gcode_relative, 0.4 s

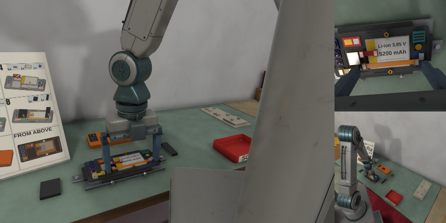R 239 313 35, 0 -1 -100, 48 -88 1, 110. Base. Camera -196 232 325, 94 1 -34, 3 -100 5

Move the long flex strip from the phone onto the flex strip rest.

G91 G1 X0.1 Y-0.1 Z-3.5
